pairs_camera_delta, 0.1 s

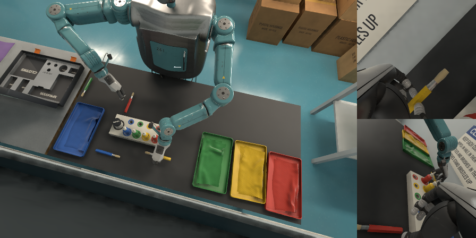R -318 -137 995, -1 39 92, 69 67 -27, 34, tips 15 22 124, 21 71 126, 4 72 126. L -101 198 966, -1 38 92, 31 -88 37, 4, tips 18 -33 106, 19 -59 107, 6 -44 65. Base. Camera 1003, 2 -38 -92

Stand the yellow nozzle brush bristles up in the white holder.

R: position x=+0 y=+0 z=+0 grip=+1 thumb thumb_x=+0 thumb_y=+1 thumb_z=+1 index index_x=+0 index_y=-1 index_z=+0 middle middle_x=+0 middle_y=+0 middle_z=+0 | L: position x=+0 y=-2 z=-4 grip=-4 thumb thumb_x=+0 thumb_y=-2 thumb_z=-1 index index_x=+0 index_y=+3 index_z=-1 middle middle_x=+0 middle_y=+1 middle_z=+0 | base forward=+0 left=+0 turn_left=+0.0
